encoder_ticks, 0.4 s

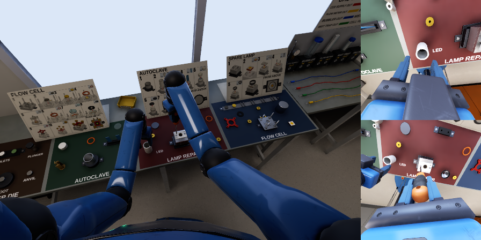R joints -28 38 74 0 -111 169, 575 52 254, 1 0 -100, 63 -77 0, 32. L joints -1 11 90 0 -101 -3, 507 212 113, 0 0 -100, -6 -100 0, 56. Torso joints 845. Base. Camera 102 4 910, 57 3 -82, 6 -100 0
1724,2478,2887,2046,783,3972,32,2041,2176,3072,2048,899,2017,56,845,0,0,2048

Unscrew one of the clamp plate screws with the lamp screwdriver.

1724,2480,2874,2049,789,3978,0,2042,2176,3070,2048,899,2019,56,845,0,0,2048
